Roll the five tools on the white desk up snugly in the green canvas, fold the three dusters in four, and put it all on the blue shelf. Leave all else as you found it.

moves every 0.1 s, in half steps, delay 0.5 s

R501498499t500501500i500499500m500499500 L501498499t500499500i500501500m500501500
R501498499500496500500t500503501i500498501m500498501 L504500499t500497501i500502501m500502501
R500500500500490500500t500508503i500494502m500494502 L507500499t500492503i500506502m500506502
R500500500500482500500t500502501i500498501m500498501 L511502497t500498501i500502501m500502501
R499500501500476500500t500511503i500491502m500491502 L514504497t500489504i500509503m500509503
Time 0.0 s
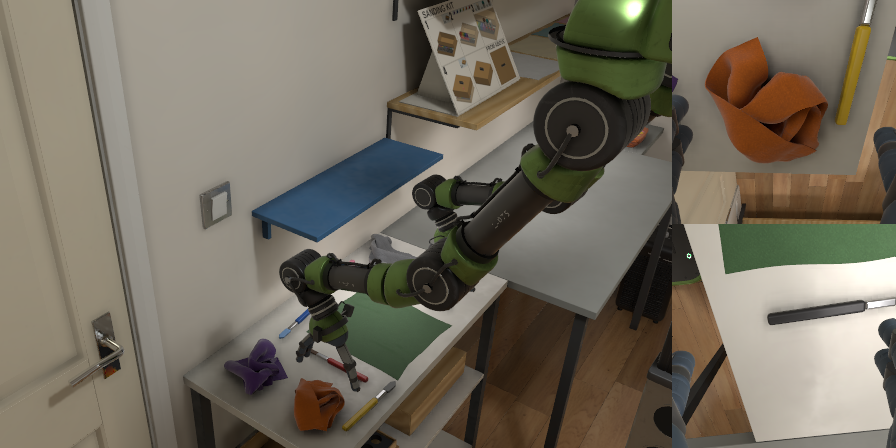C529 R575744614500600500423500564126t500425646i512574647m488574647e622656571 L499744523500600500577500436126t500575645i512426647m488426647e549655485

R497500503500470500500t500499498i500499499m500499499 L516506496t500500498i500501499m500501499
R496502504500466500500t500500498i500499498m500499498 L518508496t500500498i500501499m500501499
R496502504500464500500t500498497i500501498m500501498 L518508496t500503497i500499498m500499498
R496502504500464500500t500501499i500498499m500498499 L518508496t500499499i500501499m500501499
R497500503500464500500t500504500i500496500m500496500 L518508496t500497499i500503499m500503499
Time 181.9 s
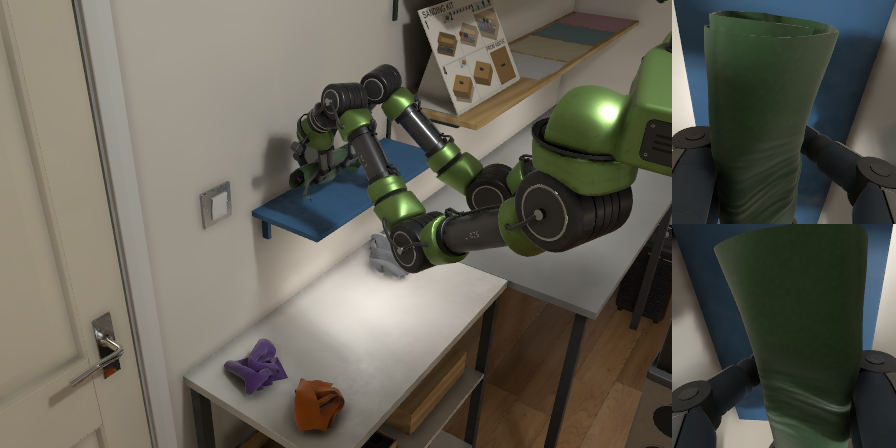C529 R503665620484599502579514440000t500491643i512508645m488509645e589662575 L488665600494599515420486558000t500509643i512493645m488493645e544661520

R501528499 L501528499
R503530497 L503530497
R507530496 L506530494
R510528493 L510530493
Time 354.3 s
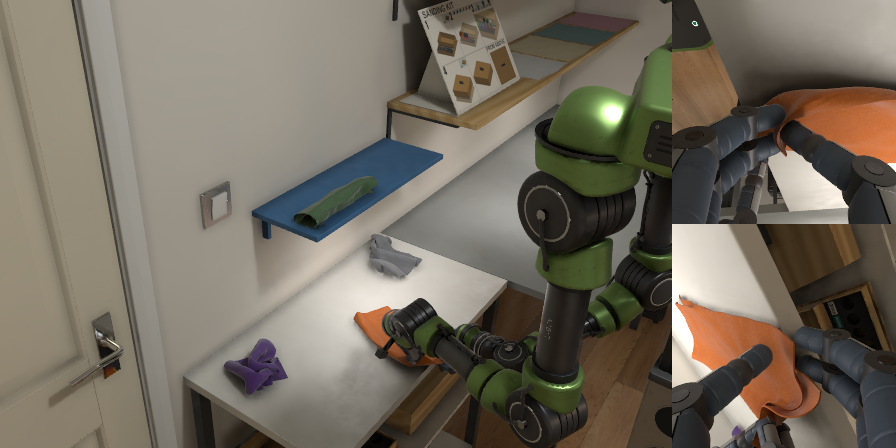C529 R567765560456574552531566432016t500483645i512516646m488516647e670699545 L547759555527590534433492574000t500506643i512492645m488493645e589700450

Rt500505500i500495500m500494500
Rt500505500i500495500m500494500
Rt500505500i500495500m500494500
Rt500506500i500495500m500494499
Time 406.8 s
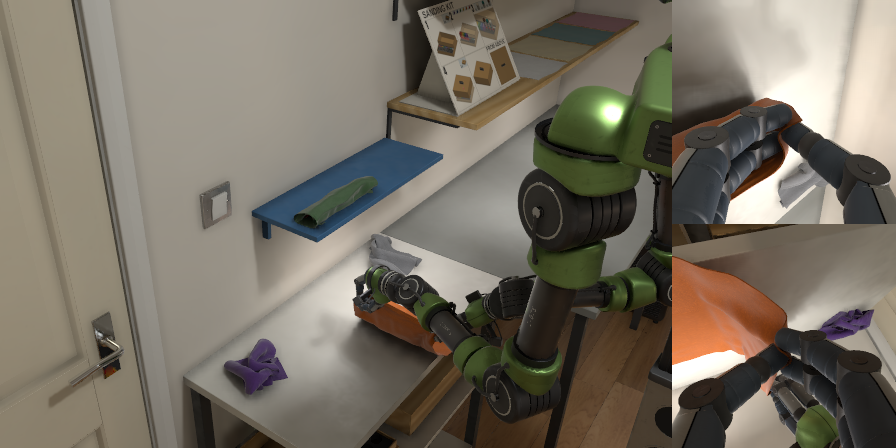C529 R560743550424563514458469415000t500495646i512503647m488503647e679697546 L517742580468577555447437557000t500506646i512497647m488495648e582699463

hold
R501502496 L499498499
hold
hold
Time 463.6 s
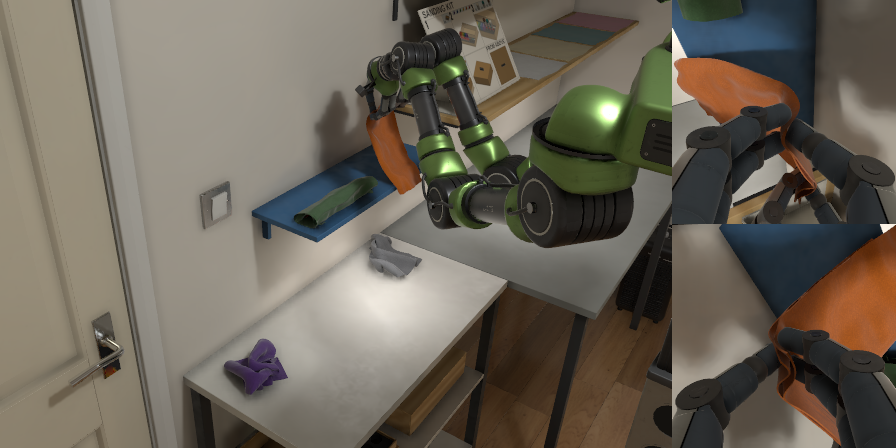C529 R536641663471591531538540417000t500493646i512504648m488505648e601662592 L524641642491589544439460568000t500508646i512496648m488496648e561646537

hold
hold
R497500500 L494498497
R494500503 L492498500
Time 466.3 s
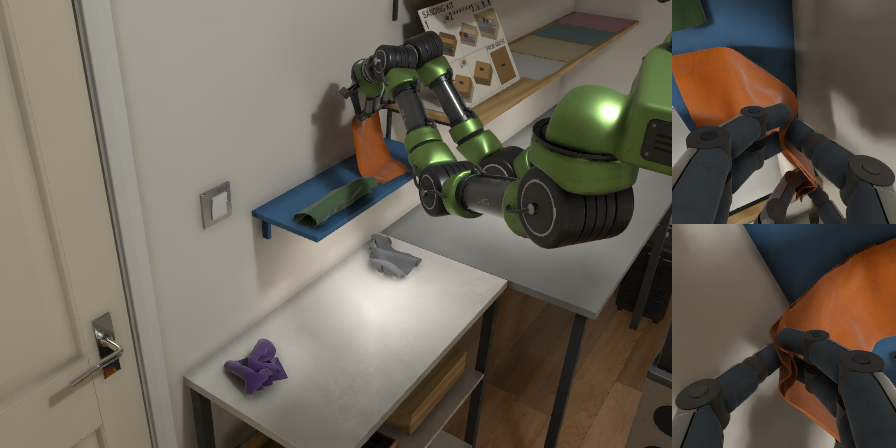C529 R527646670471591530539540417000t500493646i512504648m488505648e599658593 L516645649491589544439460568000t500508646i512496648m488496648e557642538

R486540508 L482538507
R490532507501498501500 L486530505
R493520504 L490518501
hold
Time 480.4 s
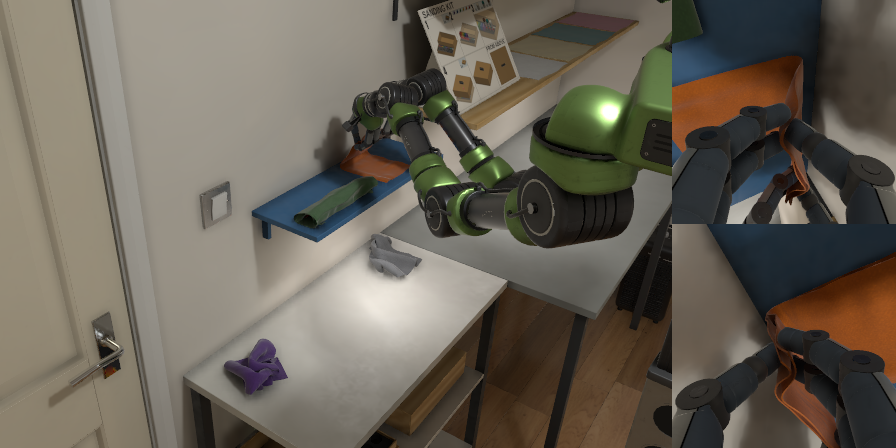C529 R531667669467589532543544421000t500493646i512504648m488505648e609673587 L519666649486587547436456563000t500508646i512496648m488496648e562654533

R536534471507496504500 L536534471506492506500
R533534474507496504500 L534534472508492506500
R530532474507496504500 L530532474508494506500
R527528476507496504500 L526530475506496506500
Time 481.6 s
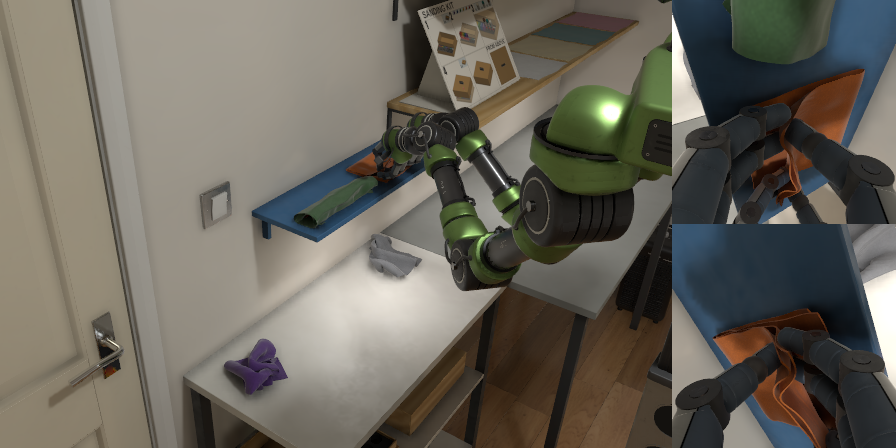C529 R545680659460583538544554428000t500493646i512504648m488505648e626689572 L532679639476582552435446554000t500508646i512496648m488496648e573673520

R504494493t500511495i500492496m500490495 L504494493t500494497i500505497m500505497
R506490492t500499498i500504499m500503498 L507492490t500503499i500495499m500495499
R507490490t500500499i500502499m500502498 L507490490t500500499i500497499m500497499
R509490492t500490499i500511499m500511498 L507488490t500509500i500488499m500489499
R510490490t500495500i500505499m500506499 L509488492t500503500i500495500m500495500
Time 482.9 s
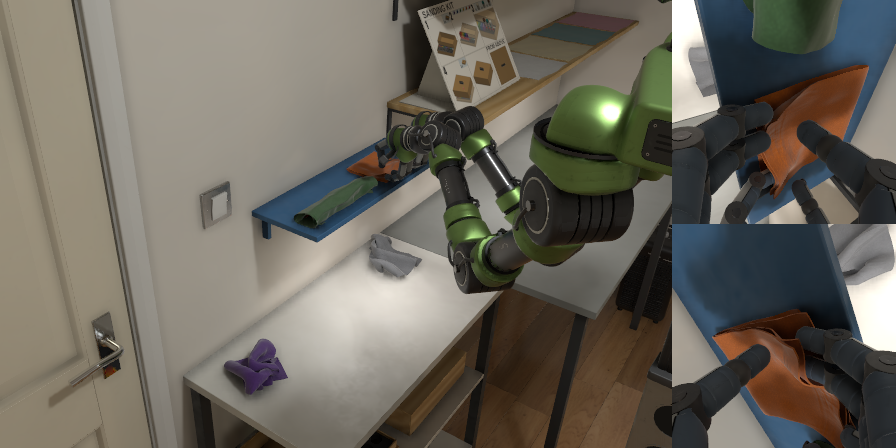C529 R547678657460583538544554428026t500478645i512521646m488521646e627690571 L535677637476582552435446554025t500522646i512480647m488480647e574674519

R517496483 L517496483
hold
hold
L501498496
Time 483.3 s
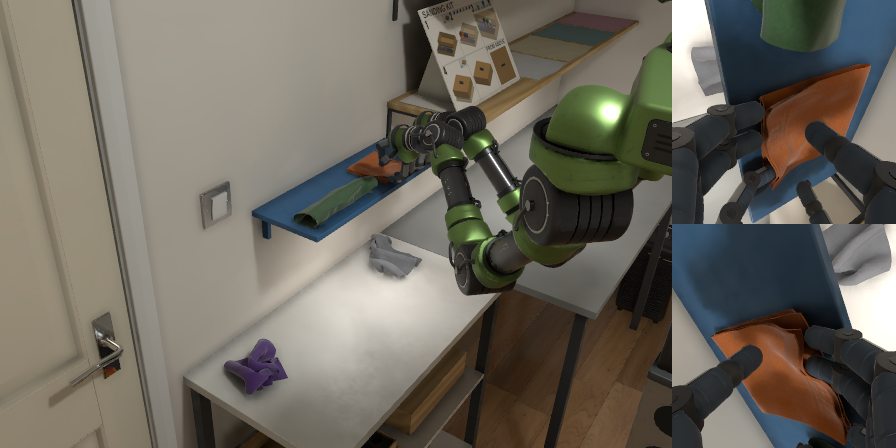C529 R549678656460583538544554428030t500476645i512523646m488523646e628690570 L536677636476582552435446554030t500524646i512477647m488477647e575675518

hold
hold
R517494489501502501500 L507492479t500501500i500499500m500499500
R533492479501506501500t500499500i500501500m500502500 L515486458499500499500t500502500i500498500m500498500
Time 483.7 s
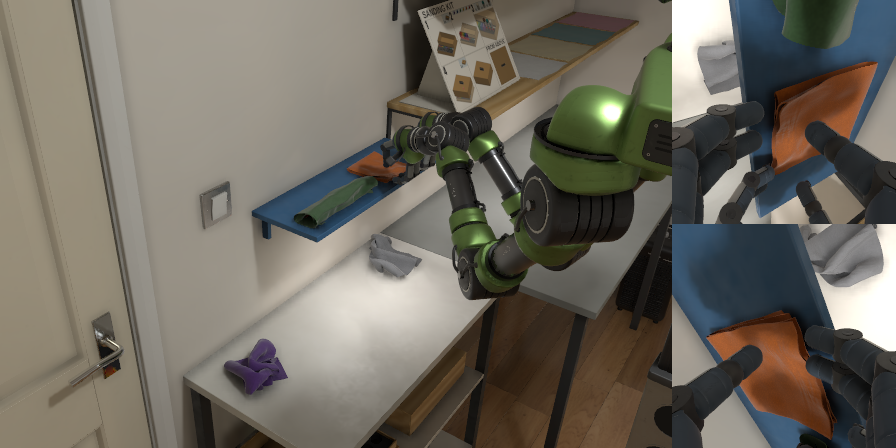C529 R551678654460583538544554428030t500476645i512523646m488523646e629691569 L539677634476582552435446554030t500524646i512477647m488477647e576676517

R550490468500510500500 L521484430
R560490461500512500500t500498500i500502500m500502500 L526488408t500502500i500498500m500498500
R566492456500514500500 L521502399500500500500
R567498454500514500500t500498500i500502500m500502500 L517518397501500501500t500502500i500498500m500498500
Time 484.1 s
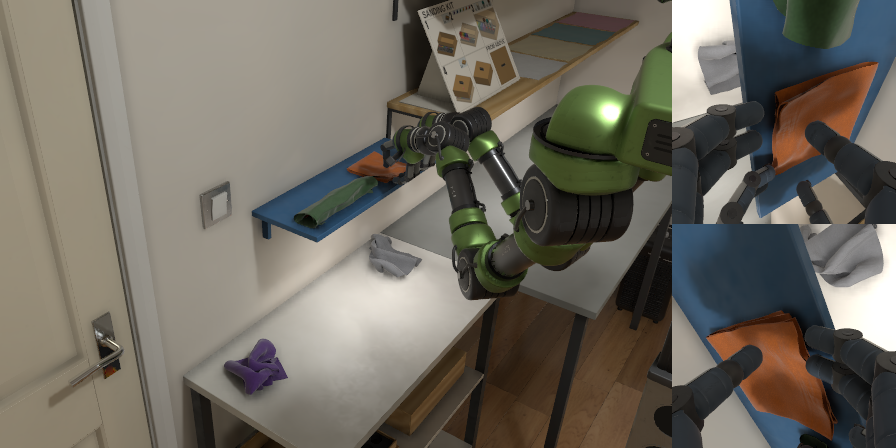C529 R551678654460583538544554428030t500476645i512523646m488523646e630691569 L539677633476582552435447554030t500524646i512477647m488477647e576677517

R566510453501516501500 L509538397504500504500t500501500
R562522454501518501500t500498500i500502500m500502500 L502552395504498507500t500501500
R559538451503520503500 L493562392508498511500i500499500
R553546451506522503500t500498500i500502500m500502500 L488562392512496516500t500501500i500499500m500499500
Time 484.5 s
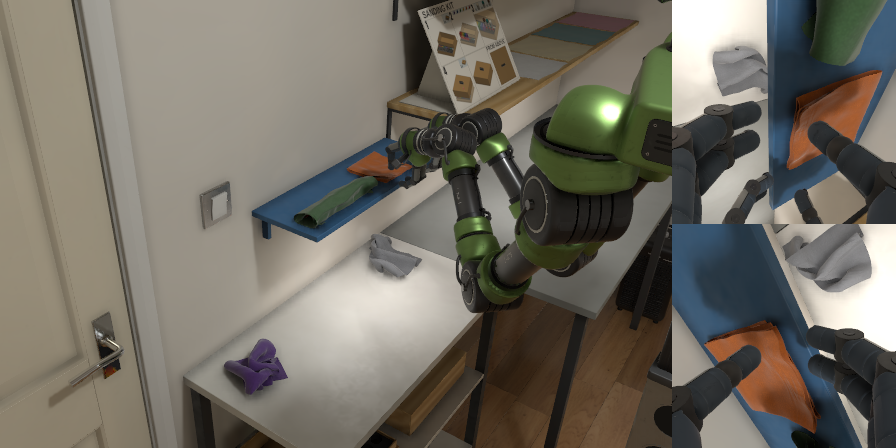C529 R560677649462583540539554426033t500474645i512525646m488525646e634694564 L542675622476582552434447554034t500526646i512475647m488475647e578683510

R549550450506522503500 L485560395512498519500i500499500
R543550450504520504500 L485556401514500520500t500502500i500498500m500498500
R538548453500518508500 L486552413512504521500t500501500i500499500
R530544454496514513500 L486550428510506521500
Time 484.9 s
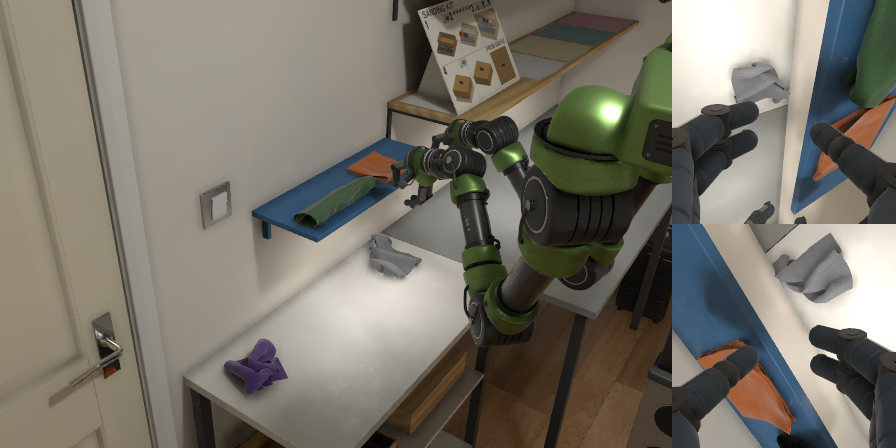C529 R570679643465582544532555423037t500472645i512527646m488527646e642697556 L543682606473580554436444552037t500527646i512474647m488474647e580692494

R525540457490510518500 L483548439505506520500
R518538458487506521500 L475548443504506518500t500501500i500499500
R512536458483506522500 L463550441503504517500
R509534458483504522500 L450552437501502516500
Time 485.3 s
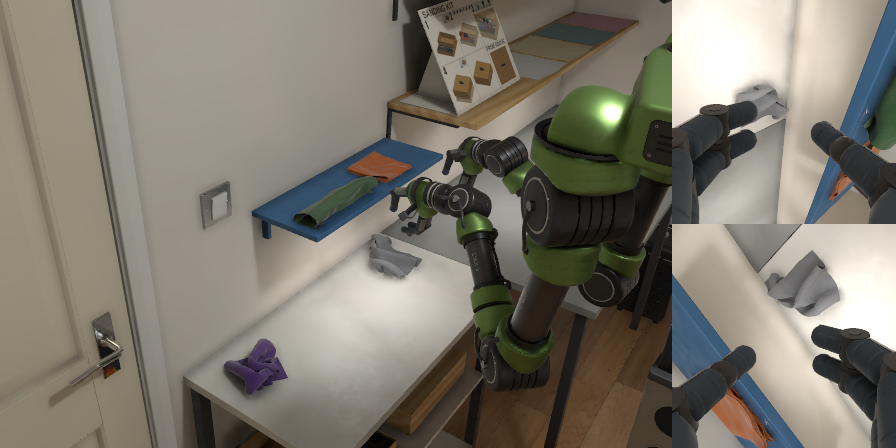C529 R577687636468581550522557421040t500471646i512528646m488528646e652700545 L540691591465573559442434548040t500529646i512472647m488472647e583698472

R509532458483504522500 L439554431500498514500
R509534458484504524500 L430554425500496514500i500499500m500499500
R509534458484506524500 L425554420498496513500
R508534459483506525500 L422554414498494513500
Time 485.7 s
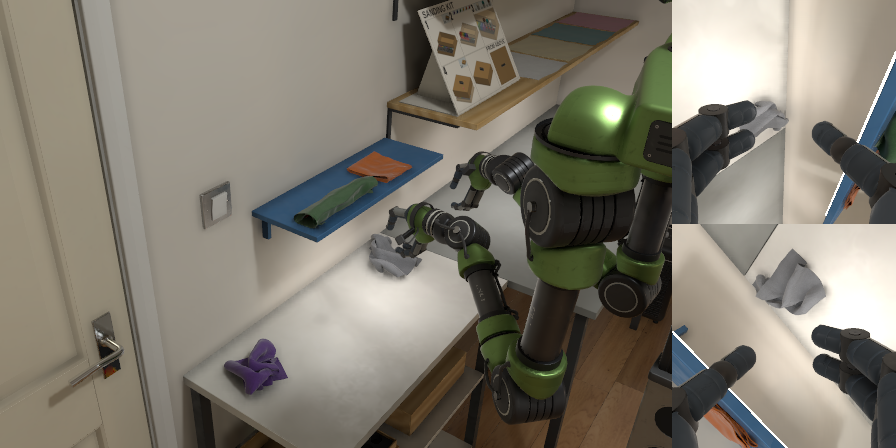C529 R580694629462580546512554417040t500471646i512528646m488528646e660700538 L537699582460567562451427547041t500529646i512472647m488472647e585700458

R508534459483506525500 L421554410497494511500
R509534458481504524500 L424554407497492511500t500501500
R509534458483504522500 L425552405498494510500
R509534458484504524500 L431548406498494510500i500499500m500499500
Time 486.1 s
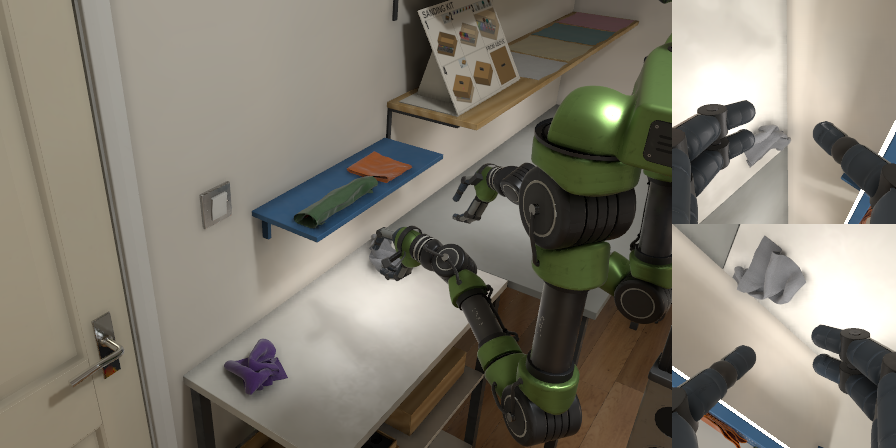C529 R581699623453579540504547412040t500471646i512528646m488528646e666699532 L526707571455564562456424547042t500530646i512471647m488471647e588699448

R509534458484506524500 L435546407497494508500
R509534458484506524500 L439542411497496508500
R506534458484506524500 L446540419498498507500
R505534456484504524500 L452538424498500507500t500501500i500499500m500499500
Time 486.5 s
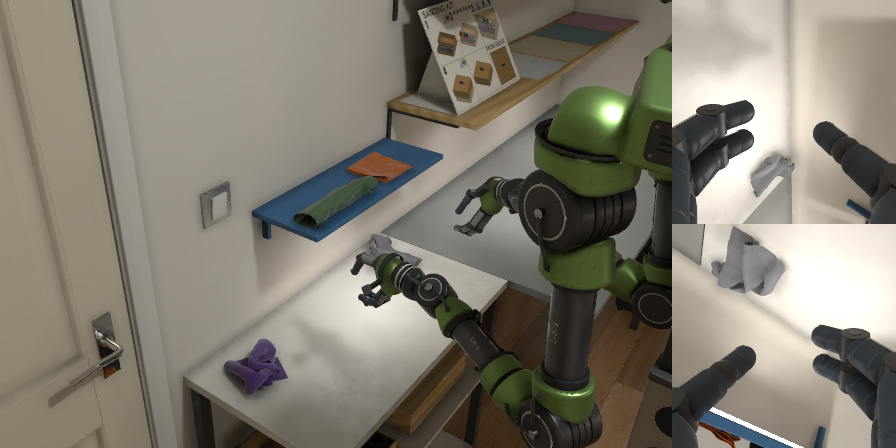C529 R582704616444576534496538408040t500471646i512528646m488528646e672697526 L514715557449562559459422547043t500530646i512471647m488471647e594698442

R498534452483504522500 L456536434498504507500
R492534449483506522500 L461538443498506507500t500502500
R481534443483506520500 L458542454498510507500t500501500
R473534440484508518500 L453550462499510504500t500501500i500499500m500499500
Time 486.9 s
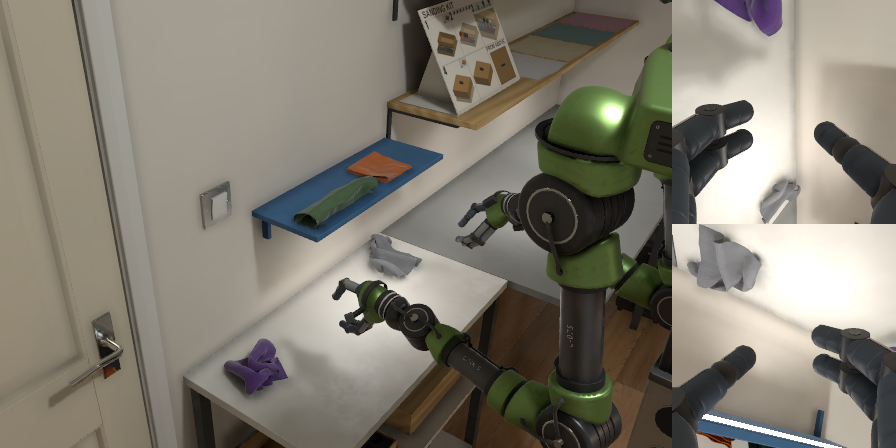C529 R583710610436571530488529405040t500471646i512528646m488528646e679695520 L504723543445560558462420546044t500531646i512470647m488470647e600697440

R466534436483508517500 L441560468497512503500
R460534433484510515500 L431568472496514499500t500501500i500499500m500499500
R457532433484510515500 L423572472496516496500
R456532431484508515500 L416576470497518494500t500501500i500499500m500499500
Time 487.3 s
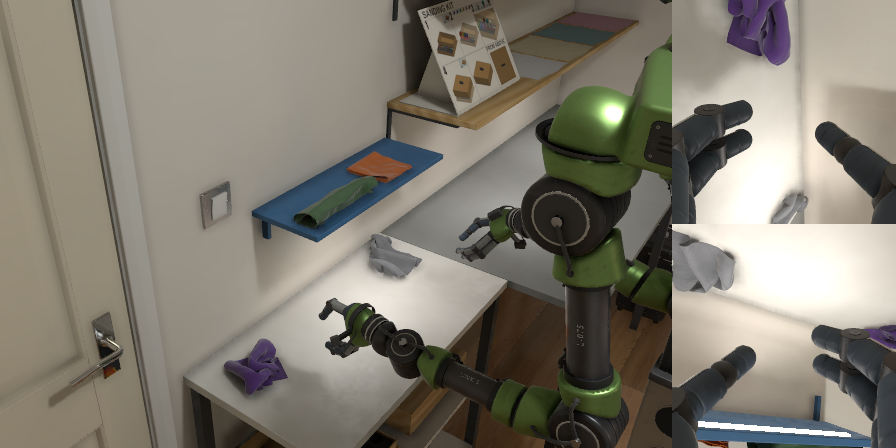C529 R582715602428565525483519403040t500471646i512528646m488528646e685692517 L498729534444559559466419548046t500532646i512469647m488470647e604697443

R456532431484508515500 L410574465496518493500
R457532430483508517500 L404568459497520491500t500501500i500499500m500498500
R459530431484508515500 L400558449497520489500
R463528436484508515500 L402548442499520487500
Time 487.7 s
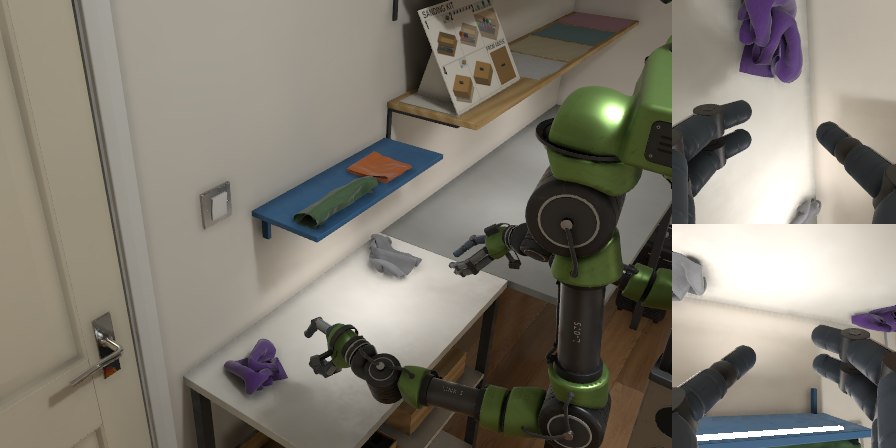C529 R576720592424561524477508403040t500471646i512528646m488528646e691692523 L488738530448559562470420551047t500533646i512469647m488469647e598699450

R467526443487508513500 L416532442500518489500
R472522451489506511500 L434518449500514492500
R481514466 L461508465500510494500
L481502480
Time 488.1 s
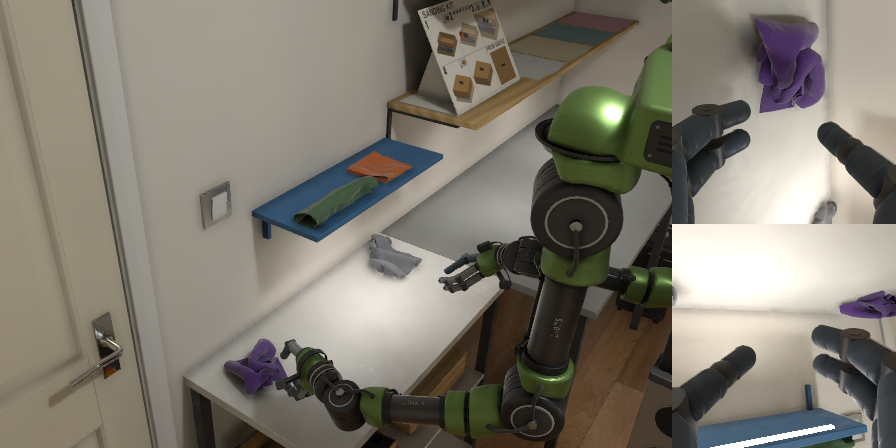C529 R569725582420556522472498404040t500471646i512528646m488528646e692692532 L473750524458562566472421555049t500533646i512468647m488468647e580700457

hold
hold
hold
hold
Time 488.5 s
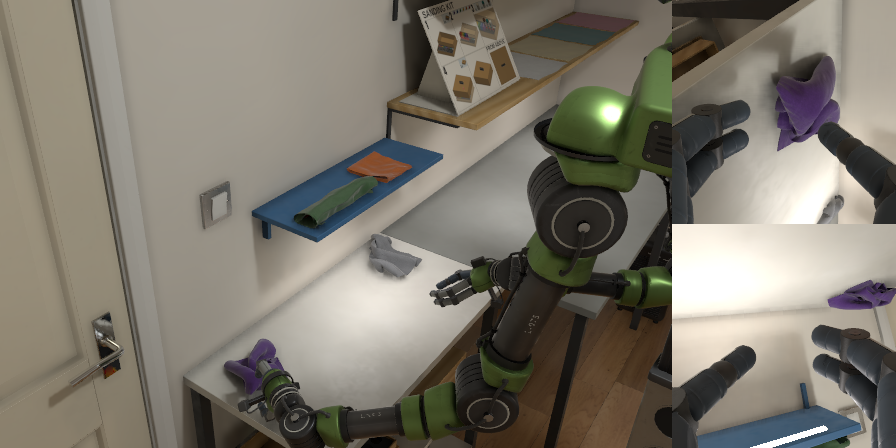C529 R564729574418553522469490406040t500471646i512528646m488528646e690693538 L462754516467563570473423557049t500534646i512468647m488467647e564697458

hold
L501498501
R503500503 L501500504
hold
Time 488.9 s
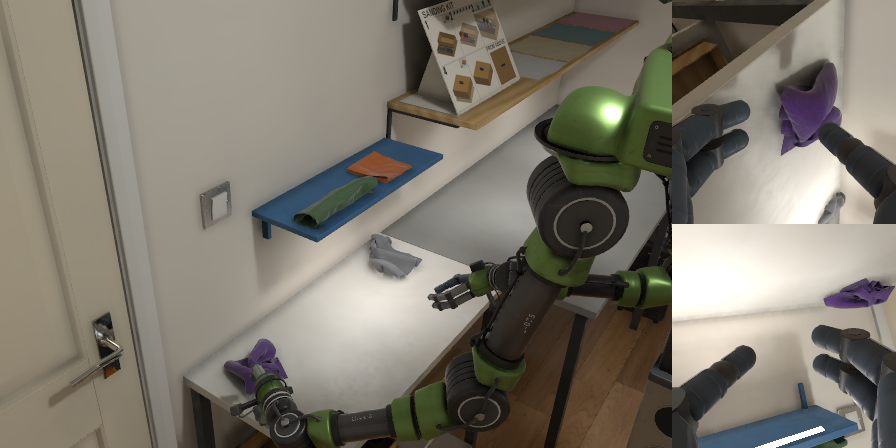C529 R563729573418553521469489406040t500471646i512528646m488528646e690694538 L461754515468564570473423558049t500534646i512468647m488467647e562697458

hold
hold
L503498500
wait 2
L503496500500494500500
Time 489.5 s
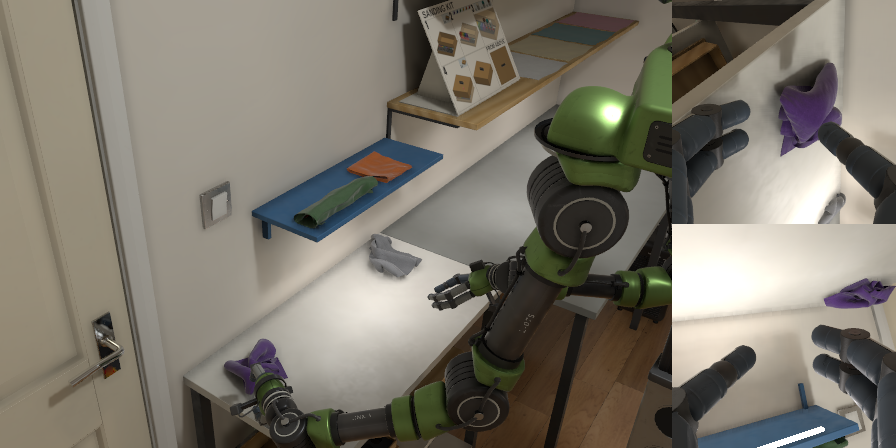C529 R563730573418553521469489406040t500471646i512528646m488528646e690694538 L461755516468564570473423558049t500534646i512468647m488467647e562697458

L501494501503486500500
L503492503504476501500
L501488504506470500500
L503488506506466500500
L503486506507464499500
L503488506506464497500
L503488506506466497500
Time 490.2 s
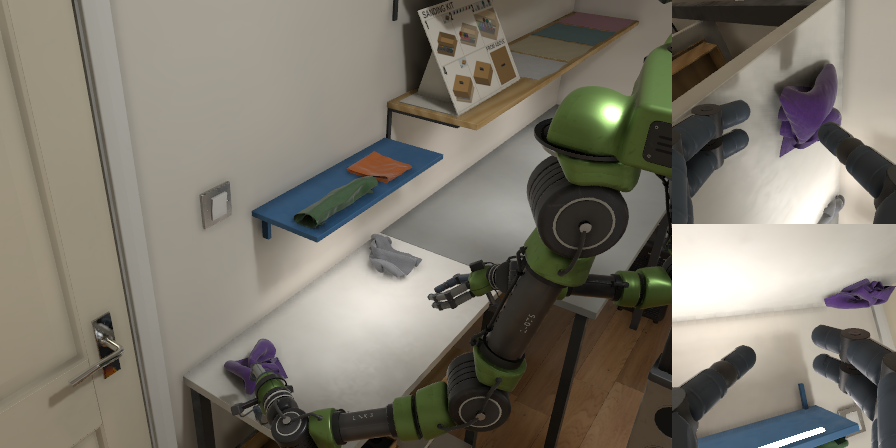C529 R563730573418553521469489406040t500471646i512528646m488528646e690694538 L461754516465563569471423556049t500534646i512468647m488467647e564697459

L501488507506468494500
L501490507506468492500
L501490507504470490500
L500490506504470487500
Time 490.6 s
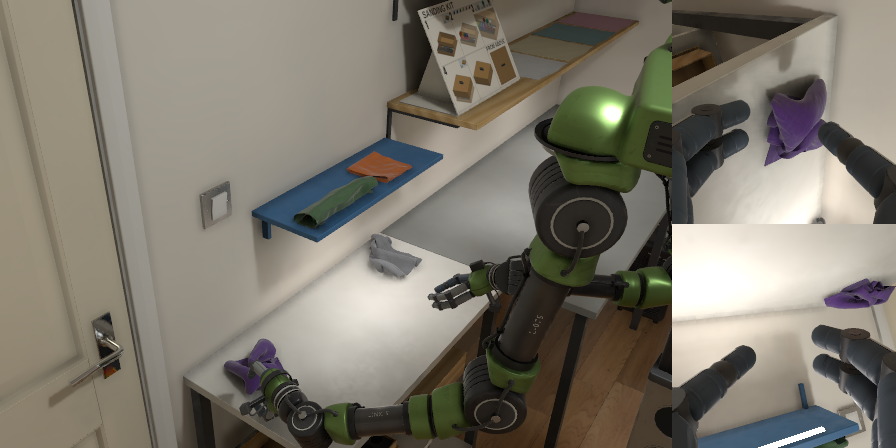C529 R563730573418553521469489406040t500471646i512528646m488528646e690694538 L460753517454561564461421548049t500534646i512468647m488467647e572699459

L500490506504472487500
L498490507504472485500
L500492508505474482500
L498492507503476480500
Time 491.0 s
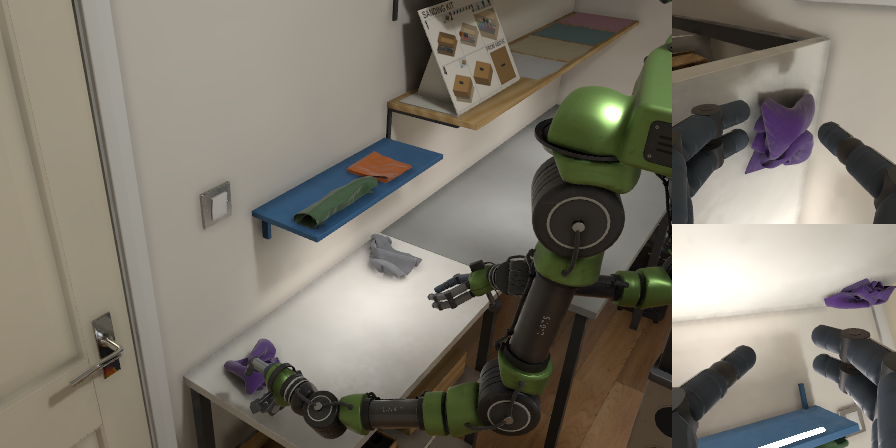C529 R563730573418553521469489406040t500471646i512528646m488528646e690694538 L460751518445561557451421538049t500534646i512468647m488467647e578699458

L498494507503476477500
L497494506503478477500
L496492504503480480500
L499496504503484483500
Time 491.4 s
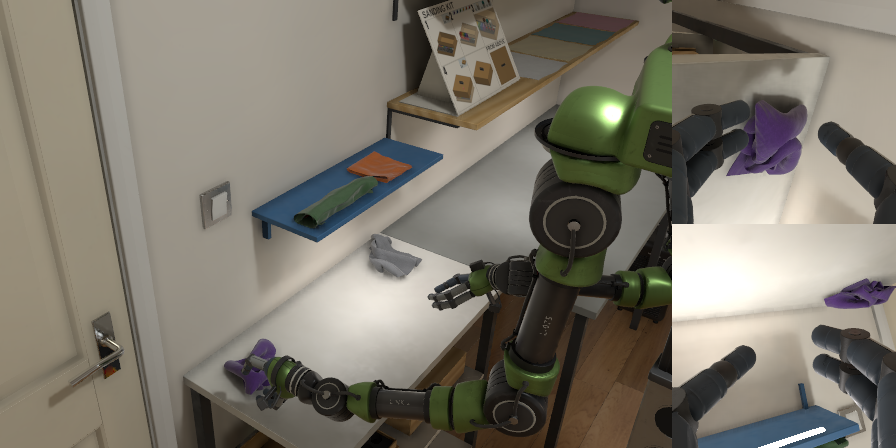C529 R563730573418553521469489406040t500471646i512528646m488528646e690694538 L459750519442564549440425528049t500534646i512468647m488467647e580700458

L500496506502488484500
L500496506503490483500
L500496506502490479500
L498496507502488473500
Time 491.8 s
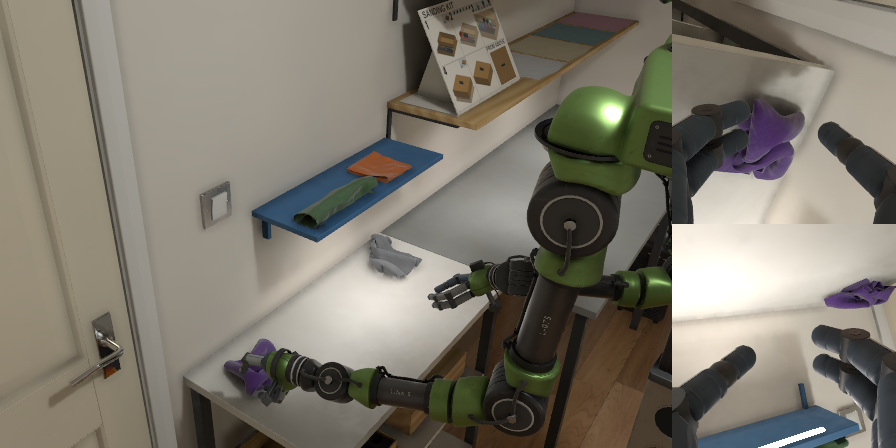C529 R563730573418553521469489406040t500471646i512528646m488528646e690694538 L459749520444570543429432518049t500534646i512468647m488467647e579700459

L497496508503488469500
L496496510503486466500
L494496508505488465500
L494496508503488463500
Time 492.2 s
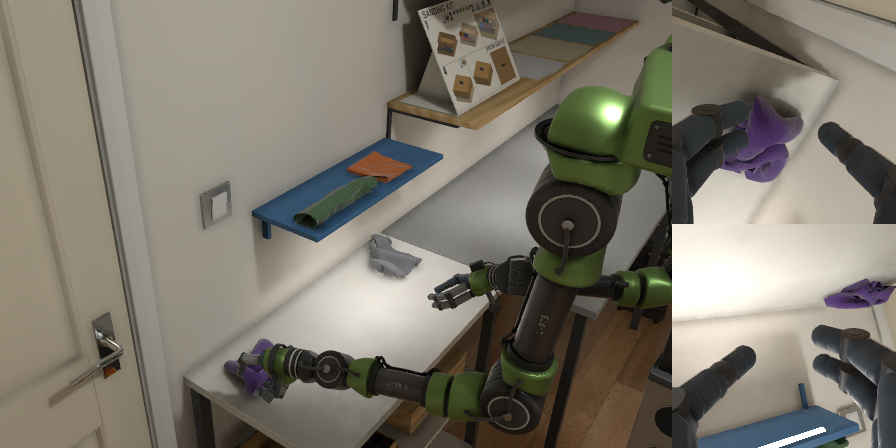C529 R563730573418553521469489406040t500471646i512528646m488528646e690694538 L459749520447574540422438511049t500534646i512468647m488467647e578699460

L494496508505492462500
L494496508505494459500
L494496508506496458500
L493496510505498456500
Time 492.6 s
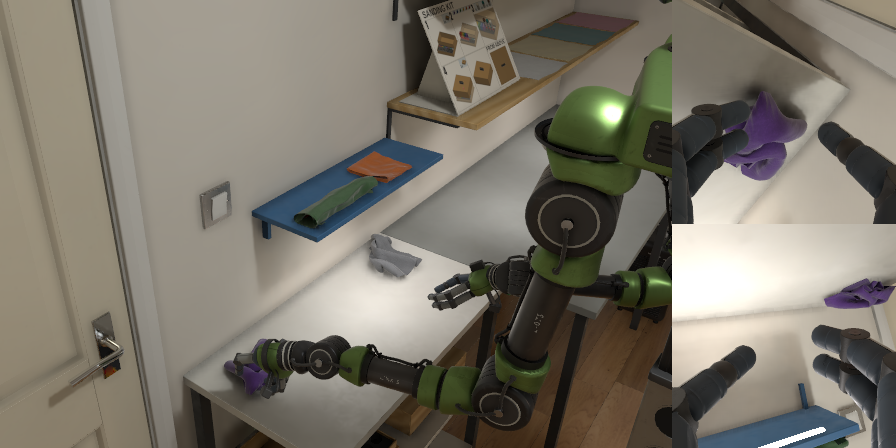C529 R563730573418553521469489406040t500471646i512528646m488528646e690694538 L458749522457582539413452505049t500534646i512468647m488467647e573699462

L493496510505500453500
L491496508505502453500
L493496507504504458500
L494496506502504468500
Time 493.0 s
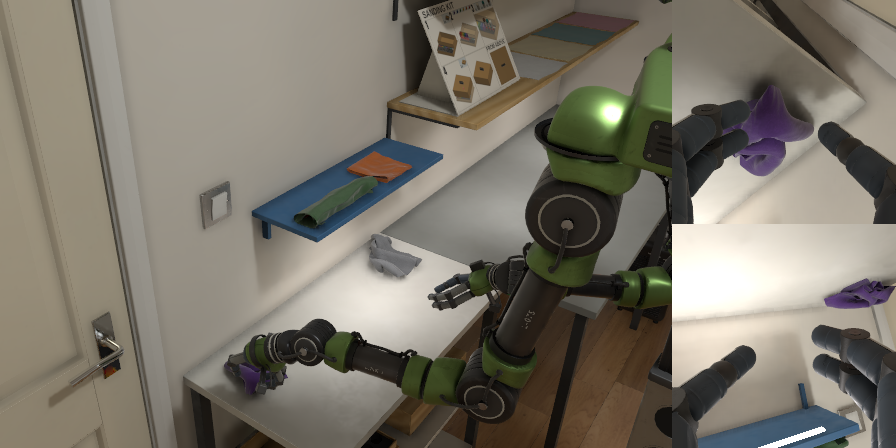C529 R563730573418553521469489406040t500471646i512528646m488528646e690694538 L457749523473588539404471499049t500534646i512468647m488467647e566697465

L497496503502502479500
hold
hold
L503498500500500500500
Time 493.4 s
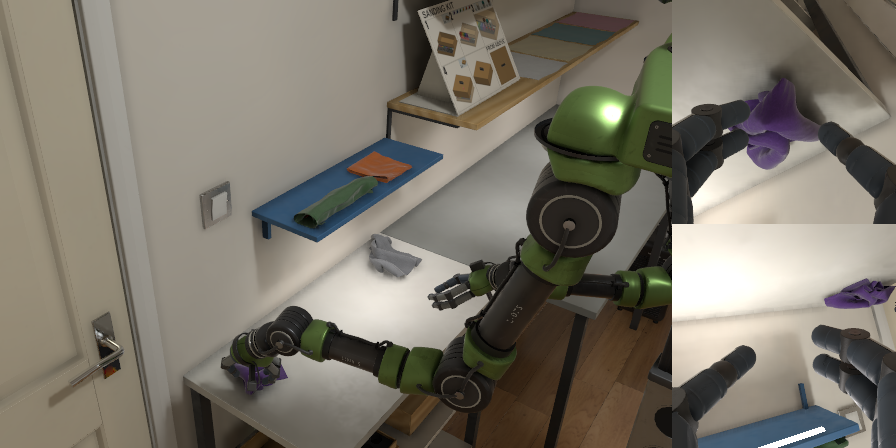C529 R563730573418553521469489406040t500471646i512528646m488528646e690694538 L456749525495591542400495498049t500534646i512468647m488467647e555694469

hold
hold
L503504500
L501512501
